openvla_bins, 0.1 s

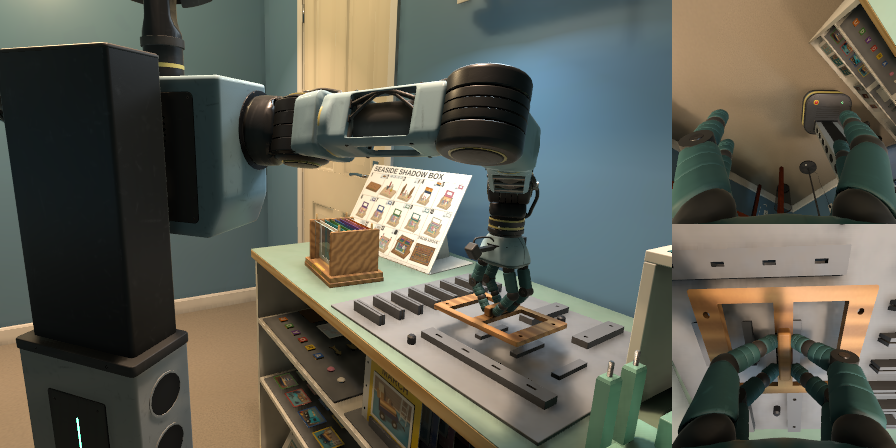R 297 148 785, -1 98 21, -51 -18 84, 9, tips 19 -12 130, 19 13 131, -19 13 131, -19 -12 131. L -560 -193 1168, -2 98 21, 94 9 -33, 112, tips 19 66 131, 19 -66 131, -19 -66 131, -19 66 131. Base. Camera 1203, 2 -98 -21

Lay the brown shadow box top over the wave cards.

118 118 140 128 130 130 0 128 128 128 128 128 128 128 128 128 128 128 128 128 128 128 128 128 128 255 128 128 128 128 128 128 128 128 128 128 128 128 128 128 128
